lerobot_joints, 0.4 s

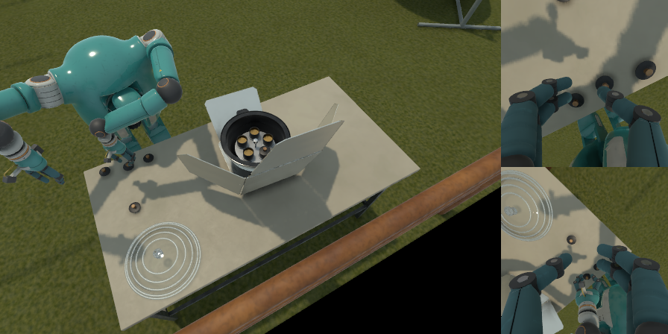R joints 113 92 -77 105 -66 102 6, 408 -341 401, 1 1 -100, -83 -56 -1, 33, tips 0 -26 146, 12 25 147, -12 24 147. L joints 110 10 -88 100 -87 74 -25, 273 -137 151, -1 1 -100, -72 -70 0, 34, tips 0 26 145, 12 -25 146, -12 -25 146. Torso joints 468. Base. Camera 1146 -86 1185, -42 31 -85, 61 80 0
{"right_j1.pos": 113.4, "right_j2.pos": 92.0, "right_j3.pos": -76.7, "right_j4.pos": 105.3, "right_j5.pos": -66.1, "right_j6.pos": 101.7, "right_j7.pos": 6.3, "right_grip.pos": 26, "right_thumb_x.pos": 0.0, "right_thumb_y.pos": -25.6, "right_thumb_z.pos": 145.6, "right_index_x.pos": 11.5, "right_index_y.pos": 24.7, "right_index_z.pos": 146.6, "right_middle_x.pos": -11.5, "right_middle_y.pos": 24.2, "right_middle_z.pos": 146.7, "left_j1.pos": 110.5, "left_j2.pos": 10.5, "left_j3.pos": -88.1, "left_j4.pos": 100.1, "left_j5.pos": -86.8, "left_j6.pos": 73.9, "left_j7.pos": -24.7, "left_grip.pos": 27, "left_thumb_x.pos": 0.0, "left_thumb_y.pos": 26.0, "left_thumb_z.pos": 145.2, "left_index_x.pos": 11.5, "left_index_y.pos": -24.5, "left_index_z.pos": 146.4, "left_middle_x.pos": -11.5, "left_middle_y.pos": -24.8, "left_middle_z.pos": 146.4, "t1.pos": 467.8, "forward.pos": 0.0, "left.pos": 0.0, "turn_left.pos": 0.0}

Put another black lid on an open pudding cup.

{"right_j1.pos": 113.4, "right_j2.pos": 92.0, "right_j3.pos": -76.7, "right_j4.pos": 105.3, "right_j5.pos": -66.0, "right_j6.pos": 101.6, "right_j7.pos": 6.2, "right_grip.pos": 26, "right_thumb_x.pos": 0.0, "right_thumb_y.pos": -25.9, "right_thumb_z.pos": 145.5, "right_index_x.pos": 11.5, "right_index_y.pos": 25.0, "right_index_z.pos": 146.6, "right_middle_x.pos": -11.5, "right_middle_y.pos": 25.0, "right_middle_z.pos": 146.6, "left_j1.pos": 105.1, "left_j2.pos": 4.0, "left_j3.pos": -93.2, "left_j4.pos": 89.3, "left_j5.pos": -91.4, "left_j6.pos": 70.0, "left_j7.pos": -28.9, "left_grip.pos": 27, "left_thumb_x.pos": 0.0, "left_thumb_y.pos": 27.0, "left_thumb_z.pos": 145.2, "left_index_x.pos": 11.5, "left_index_y.pos": -24.1, "left_index_z.pos": 146.5, "left_middle_x.pos": -11.5, "left_middle_y.pos": -24.9, "left_middle_z.pos": 146.4, "t1.pos": 467.8, "forward.pos": 0.0, "left.pos": 0.0, "turn_left.pos": 0.0}
